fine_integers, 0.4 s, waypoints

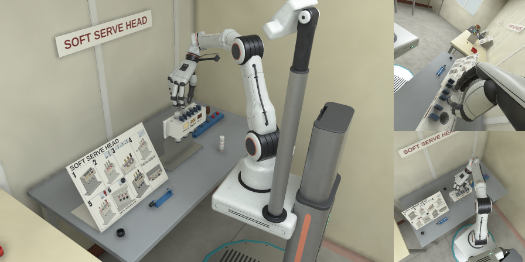R 520 -178 325, -2 3 -100, 11 99 3, 43, tips 21 37 176, 34 96 178, 10 106 180, -14 57 94, -31 55 84. Base. Camera -277 1129 1128, 41 -74 -53, -87 -50 1
51989,-17835,32460,-1647,-31193,-516,4267,2098,3703,17607,3358,9601,17786,1008,10599,17977,-1377,5665,9414,-3057,5545,8434,0,0,0

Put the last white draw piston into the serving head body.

52050,-17888,36246,-1620,-31142,-471,3845,2119,3684,17609,3360,9644,17788,908,9699,17777,-1381,5661,9417,-3035,5548,8444,5,-20,-5
